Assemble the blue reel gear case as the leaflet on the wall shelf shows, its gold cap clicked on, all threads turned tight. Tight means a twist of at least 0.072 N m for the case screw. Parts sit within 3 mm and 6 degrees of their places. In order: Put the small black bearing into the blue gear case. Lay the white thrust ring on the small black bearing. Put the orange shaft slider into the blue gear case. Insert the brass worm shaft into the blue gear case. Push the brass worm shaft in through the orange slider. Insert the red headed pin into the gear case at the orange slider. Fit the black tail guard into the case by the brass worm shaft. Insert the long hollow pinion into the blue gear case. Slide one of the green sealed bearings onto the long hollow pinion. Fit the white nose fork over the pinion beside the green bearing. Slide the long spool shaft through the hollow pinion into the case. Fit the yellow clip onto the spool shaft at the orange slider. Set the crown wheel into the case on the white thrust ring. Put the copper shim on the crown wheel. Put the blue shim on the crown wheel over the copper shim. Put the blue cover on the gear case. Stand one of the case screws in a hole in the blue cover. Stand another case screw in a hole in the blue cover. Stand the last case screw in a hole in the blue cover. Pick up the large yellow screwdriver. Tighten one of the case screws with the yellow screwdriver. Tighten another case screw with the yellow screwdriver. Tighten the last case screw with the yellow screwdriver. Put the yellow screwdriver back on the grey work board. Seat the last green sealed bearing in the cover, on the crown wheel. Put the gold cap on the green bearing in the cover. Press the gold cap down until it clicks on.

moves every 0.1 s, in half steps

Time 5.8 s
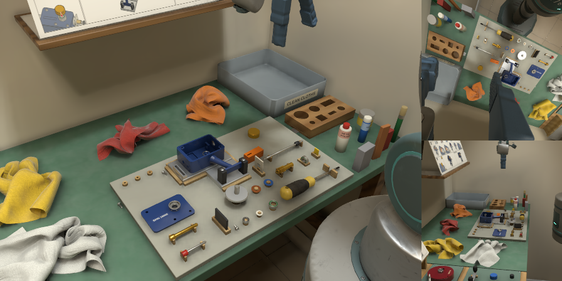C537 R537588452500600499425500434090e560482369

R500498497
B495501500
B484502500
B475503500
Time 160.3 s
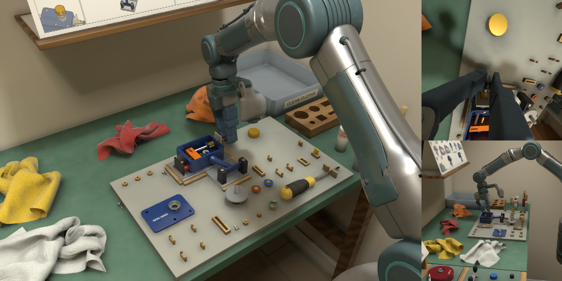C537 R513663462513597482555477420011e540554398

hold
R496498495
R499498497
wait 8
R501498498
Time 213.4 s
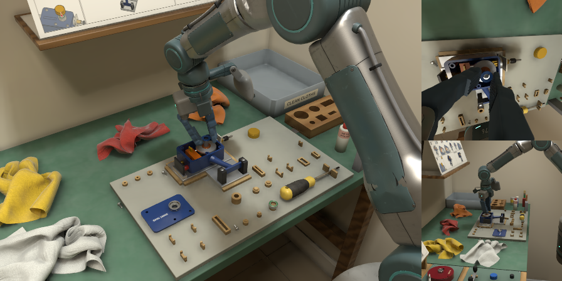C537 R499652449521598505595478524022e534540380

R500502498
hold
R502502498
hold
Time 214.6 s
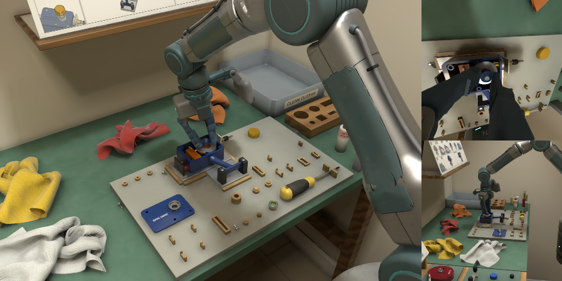C537 R499655449521598505595478524022e533540380

R500500498
R500502498
R500502498
hold
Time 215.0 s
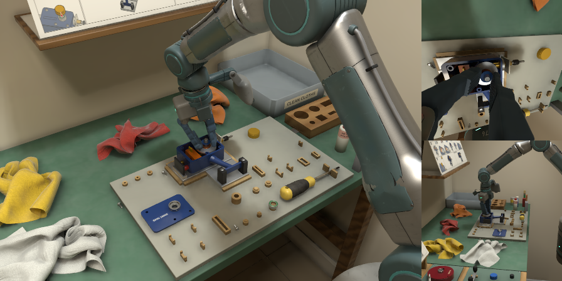C537 R499656449521598505595478524022e533541381

R500500498
R500500498
R500500498
R502500498500498498500
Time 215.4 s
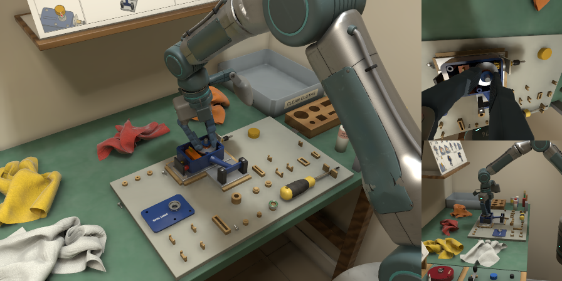C537 R499656449521598505595478524022e533541381

hold
R500498498500500500500
hold
R500496498
hold
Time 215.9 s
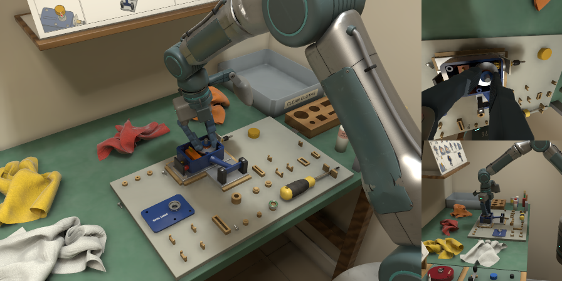C537 R499656449522597505594477525022e533541381

R500496498500500500504
hold
hold
hold
hold
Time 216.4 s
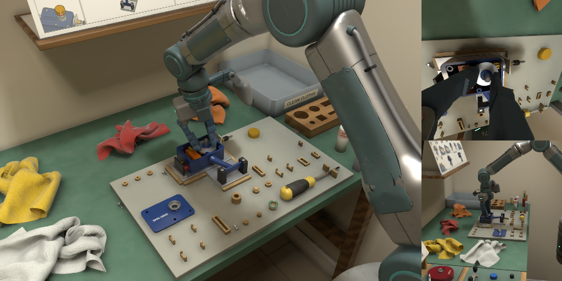C537 R499656449522597505594477525026e533541381

R502492499
R502486499
R502482499
R500484498
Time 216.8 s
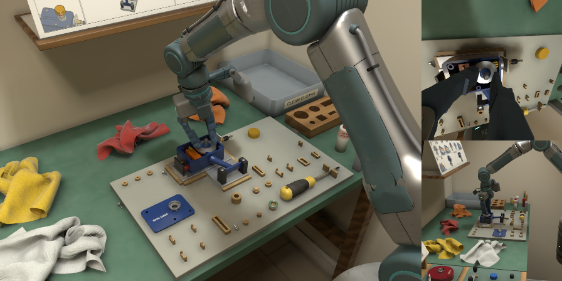C537 R499654449522597505594477525026e533540380

R500490498
hold
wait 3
R501490496
R498482491500502500503
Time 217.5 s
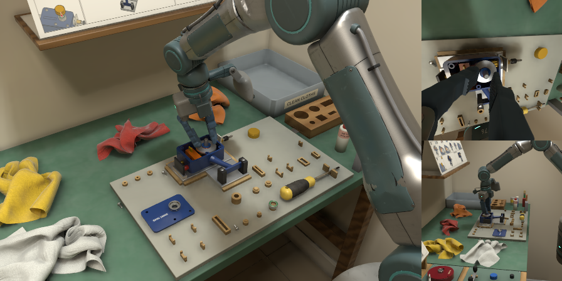C537 R499653449522597505594477525026e533540380

R491478469500510502500
R480482444500518502504
R467496414500528502500
R459512394499534504500
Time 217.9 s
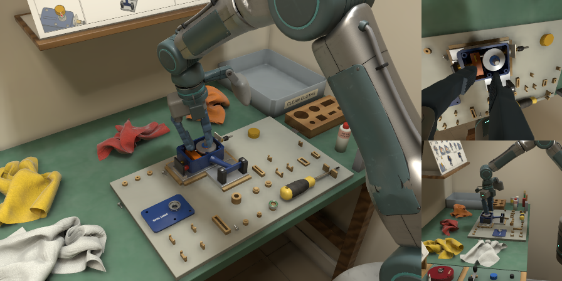C537 R496650441521598503596478516030e533536374

R456524385500538504500
R457530386500538504500
R459536391498536504500
R462538401498532504500
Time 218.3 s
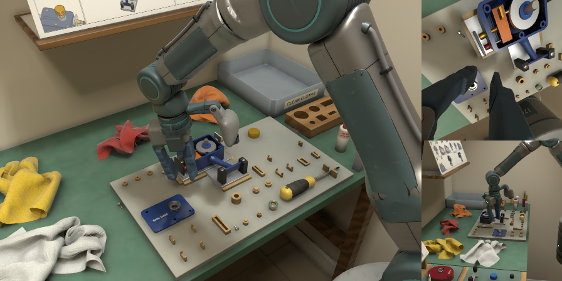C537 R486656415519598498597481486030e529533366

R472530426498524502500
R481520453498516502500
R492508479499508502500
R500502492
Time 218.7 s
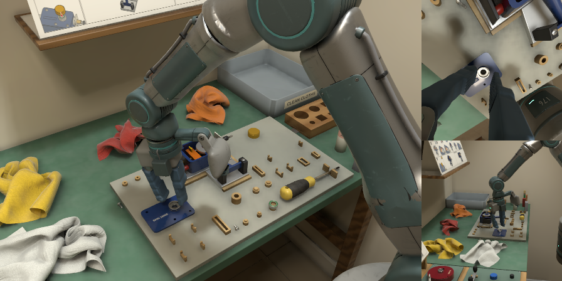C537 R481662404517598496595482473030e526534363

hold
hold
hold
R502502499
R502508499
